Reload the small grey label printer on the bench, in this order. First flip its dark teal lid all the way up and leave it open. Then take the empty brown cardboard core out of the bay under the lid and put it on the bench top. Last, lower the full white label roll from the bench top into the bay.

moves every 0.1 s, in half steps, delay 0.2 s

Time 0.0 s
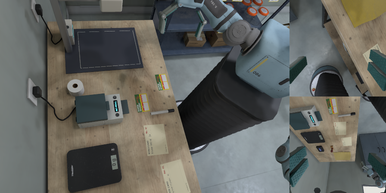C563 R556615367498585448600505503120e569610437 L637681222470594483407476529120e680662274

hold
R500500497499500498500
R502502486496500495500
R502504468490502487500
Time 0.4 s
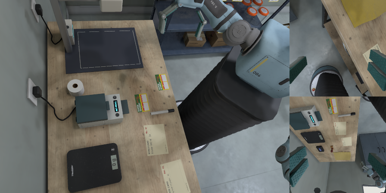C563 R556615367498585448600505503120e569610437 L637681222470594483407476529120e680662274

R505508445484504477500
R507510425478506466500
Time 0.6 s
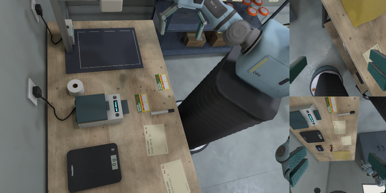C563 R556616365500585447600502503120e568610436 L637681222470594483407476529120e680662274

R511510407472510456500
R513508390467514442500
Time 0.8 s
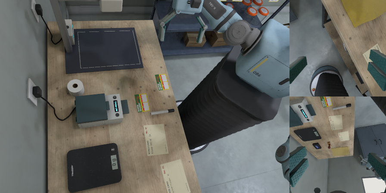C563 R557617357509580440599489501120e565612433 L637681222470594483407476529120e680662274

R514506379464518426500
R512502373465524411500
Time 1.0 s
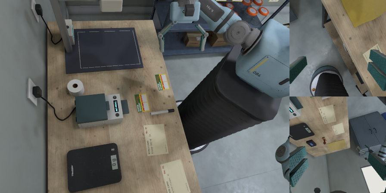C563 R558619346521570432595469499120e561617429 L637681222471594483407476529120e680662274

R504500369465530395500
R488504372469534377500
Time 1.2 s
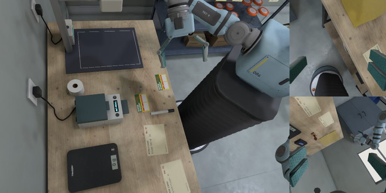C563 R560620333535553423581441497120e557626422 L637681222471594483407476529120e680662274

R463514383472538362500
R435532396473544347500
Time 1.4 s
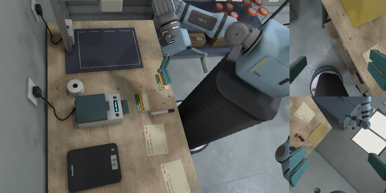C563 R560621323542534416559419497120e555632419 L637681222471594483407476529120e680662274

R408544420475548349500
R389538450470552366500
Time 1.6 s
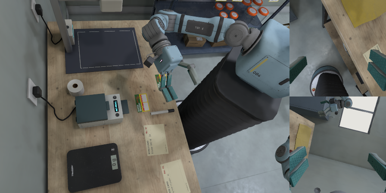C563 R554624309537497407496400502120e556652411 L637681222471594483407476529120e680662274

R379518479463558389500
R371498505459564410500
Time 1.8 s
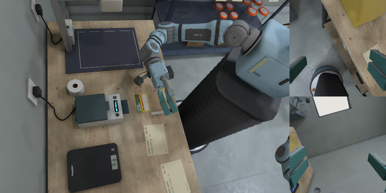C563 R546627304522479405460409511120e559658409 L637681222471594483407476529120e680662274

R371486531457568424500
R379494550461568429500
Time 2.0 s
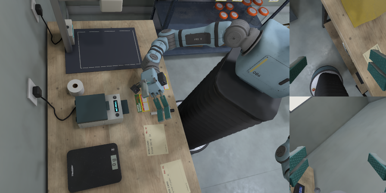C563 R529628302483461409431438539120e565669405 L637681222471594483407476529120e680662274

R389520563466566428500
R405550570470564424500
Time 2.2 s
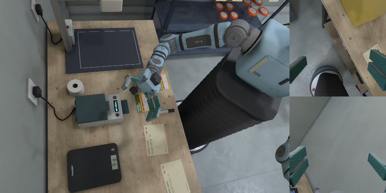C563 R517626307454458422430463561120e567673403 L637681222470594483407476529120e680662274

R428580573473562422500
R455602569481556421500
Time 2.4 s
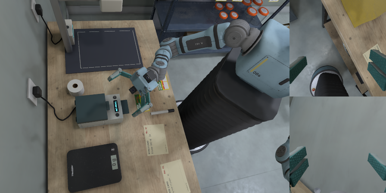C563 R508629312434463434436482575120e568674401 L637681222470594483407476529120e680662274

R483620562486552419500
R511632555488546415500
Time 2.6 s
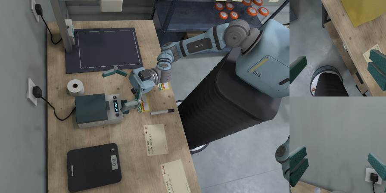C563 R501641321412485456454508589120e571679395 L637681222471594483407476529120e680662274

R532634544475542410500
R538624529451544409500
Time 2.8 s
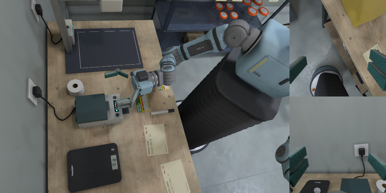C563 R501651326406503467469519593120e572681393 L637681222471594483407476529120e680662274

R530592512435544424500
R518562503433544441500
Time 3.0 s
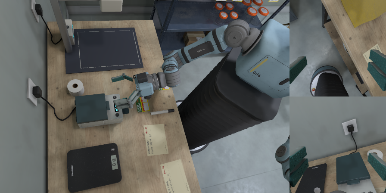C563 R506668330409536480497543590120e575683387 L637681222471594483407476529120e680662274

R510544500437544453500
R507534499443542461500
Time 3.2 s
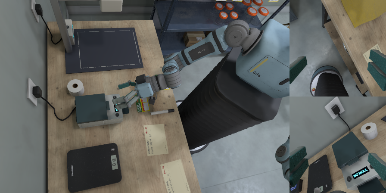C563 R508674331415550484521561576120e574682385 L637681222470594483407476529120e680662274

R508526501453538466500
R508520501459534471500
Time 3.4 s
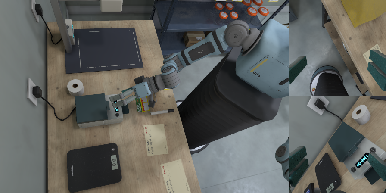C563 R508677331419557485538570561120e573681384 L637681222470594483407476529120e680662274

R508518501464532475500
R507516502474526480500
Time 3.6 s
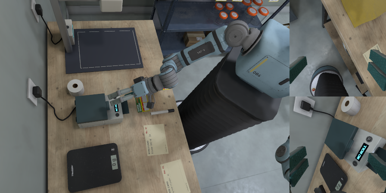C563 R509681331425565485556573539120e572680383 L637681222470594483407476529120e680662274

R506512501479522483500
R504508499486516488500
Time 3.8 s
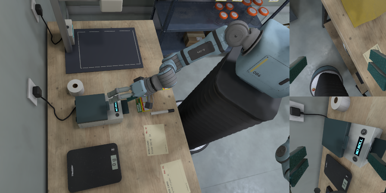C563 R510682331429569486565572525120e571679382 L637681222470594483407476529120e680662274

R503504500492510493500
R503502500495504497500
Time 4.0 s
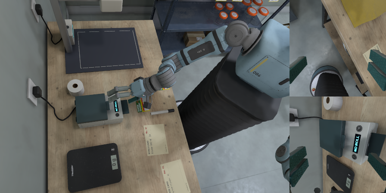C563 R510683331431571486568571518120e571679382 L637681222470594483407476529120e680662274

hold
hold
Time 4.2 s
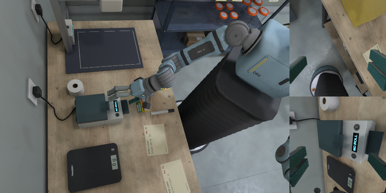C563 R511684331432572486571569514120e570678382 L637681222470594483407476529120e680662274

R498500501501500502460
R497504502501500502460
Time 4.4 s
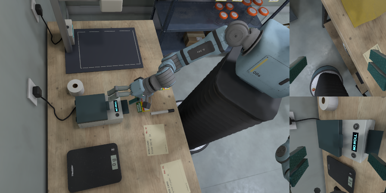C563 R511684331432572486571569514120e570678382 L637681222470594483407476529120e680662274

R494512502500498500460
R487524503500498500460
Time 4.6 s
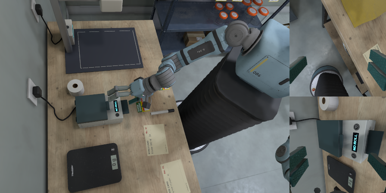C563 R510684331432572486570570514111e570678382 L637681222470594483407476529120e680662274

R482532504500500500460
R478536505500500500462
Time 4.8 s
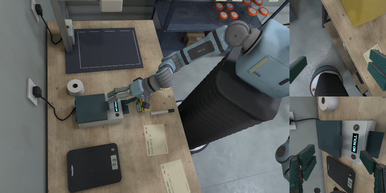C563 R510685331432572486570570514083e570678383 L637681222470594483407476529120e680662274

R477536503
R474532500
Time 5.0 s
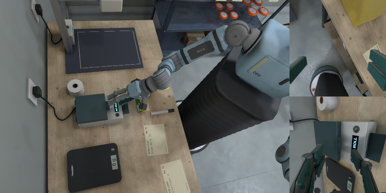C563 R507690331432572486571569514038e571679385 L637681222470594483407476529120e680662274

R475524497
R475514494
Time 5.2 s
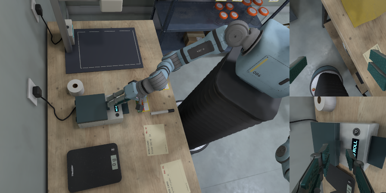C563 R504694332432572486571569515035e571679385 L637681222470594483407476529120e680662274

R478506495
R482500497
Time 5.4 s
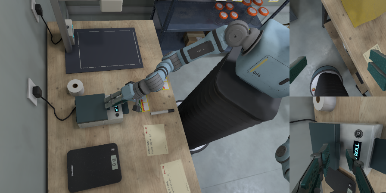C563 R501696331432572486571569515035e571679384 L637681222470594483407476529120e680662274

R487496500
R492490499
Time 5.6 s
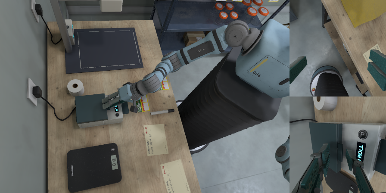C563 R500696331432572486571569514035e570679384 L637681222470594483407476529120e680662274

R496484498500500503500
R496470498498500507500
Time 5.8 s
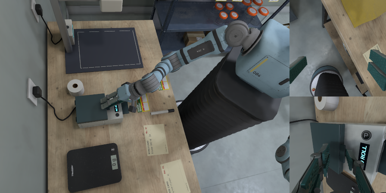C563 R498696331432572486571569515035e570678383 L637681222470594483407476529120e680662274

R492454499497498510500
R485438497499496511500
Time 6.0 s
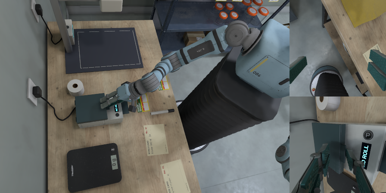C563 R498693330431571486569571514036e569677383 L637681222470594483407476529120e680662274

R475424494498496514500
R460416491495496517500
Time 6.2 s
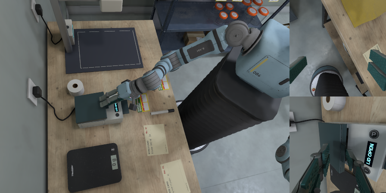C563 R497689330429569485567573514035e569677383 L637681222470594483407476529120e680662274

R446416490494494518500
R434426488495494519500
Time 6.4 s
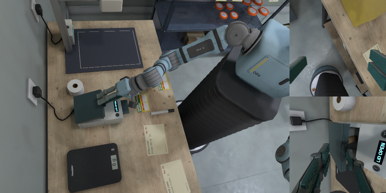C563 R493678329425564483562577515035e565672381 L637681222470594483407476529120e680662274

R425434486496492521500
R416446485495492519500
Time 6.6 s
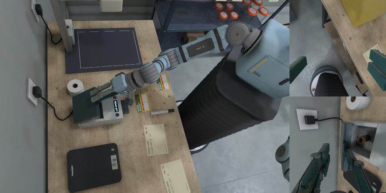C563 R488672328423560480559580515035e564670381 L637681222470594483407476529120e680662274

R414462484493492521500
R414478484493490521500
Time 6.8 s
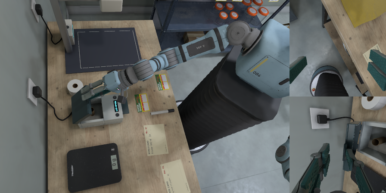C563 R479666326420555477553583515035e561666378 L637681222470594483407476529120e680662274

R419492485495490519500
R432502488495492517500
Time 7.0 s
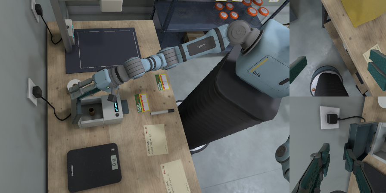C563 R470662325417550474547587515035e559662375 L637681222470594483407476529120e680662274

R443510489496494514500
R455512492496496511500
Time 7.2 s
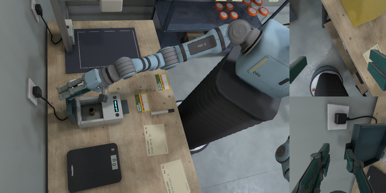C563 R460662323415544470541590515035e557655371 L637681222470594483407476529120e680662274

R468512495496496508500
R482510497
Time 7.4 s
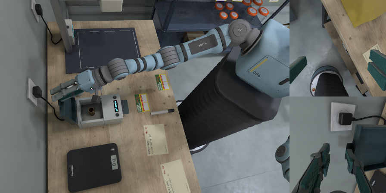C563 R455663322414540467538592514035e556651368 L637681222470594483407476529120e680662274

R490508500500500503500
R497504500500500503500
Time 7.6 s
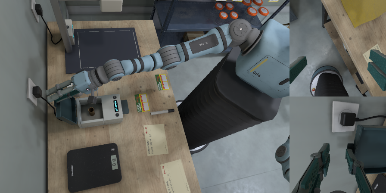C563 R452664321414538466536592514035e556649367 L637681222470594483407476529120e680662274

R500502500
hold
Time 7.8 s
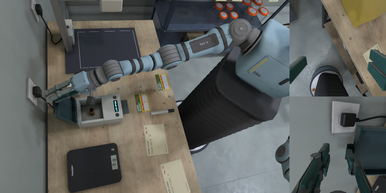C563 R452665321414538466535593514035e556648367 L637681222470594483407476529120e680662274

hold
hold
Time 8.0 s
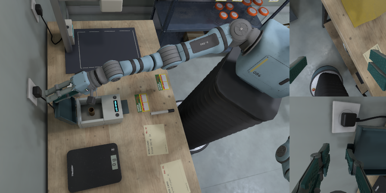C563 R452665321414537466535593514035e556648367 L637681222470594483407476529120e680662274

hold
R508500501504498499500
R521498504512492498500
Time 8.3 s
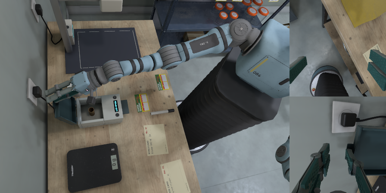C563 R452665321414537466535593514035e556648367 L637681222470594483407476529120e680662274

R539500507522484498500
R552504510532478498509
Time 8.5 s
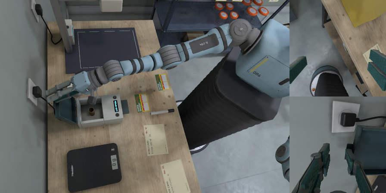C563 R453665321414538466535592516035e556649367 L637681222470594483407476529120e680662274

R553514509540472496500
R546522507547468495500
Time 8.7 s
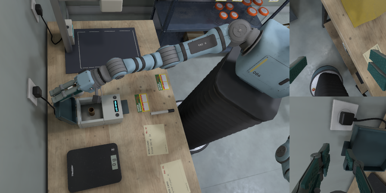C563 R459665323417543464534589530037e557656373 L637681222471594483407476529120e680662273

R539530504549466494500
R535534505549468494500
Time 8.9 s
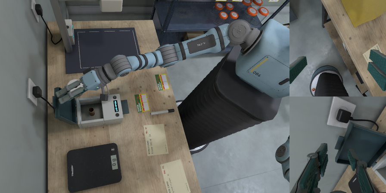C563 R463667323421548463531585543044e557657375 L637681222470594483407476529120e680662273

R536536507549466494500
R536536507549468494500
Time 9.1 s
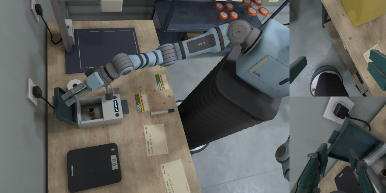C563 R467670324426556463526575561044e557658376 L637681222470594483407476529120e680662274

R536538507551466493500
R536540507551468493500
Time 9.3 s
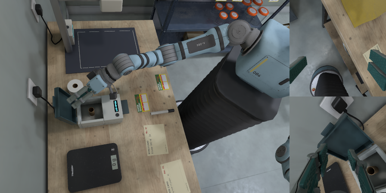C563 R472674325432565466517560578044e557658376 L637681222471594483407476529120e680662274

R536542507549468494500
R536542507550468496500
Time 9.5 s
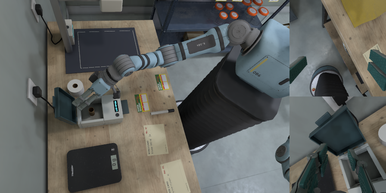C563 R474678325436570469511548587044e557658376 L637681222471594483407476529120e680662274

R536542507550466496500
R536542507549468494500
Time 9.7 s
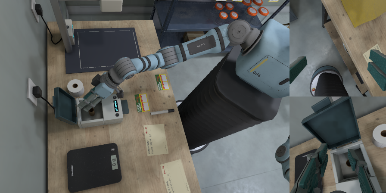C563 R479683326441577476498528596044e558660373 L637681222471594483407476529120e680662274

R528534506539476494500
R517522505525486496500
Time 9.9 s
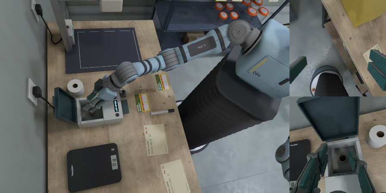C563 R482686327443580481489515598044e559660372 L637681222471594483407476529120e680662274

R510510503513492497500
hold
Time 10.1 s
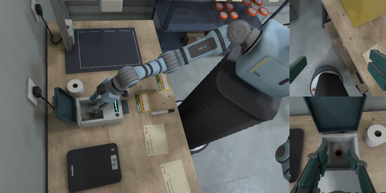C563 R484690327446583487482503598044e560661370 L637681222471594483407476529120e680662274

hold
hold
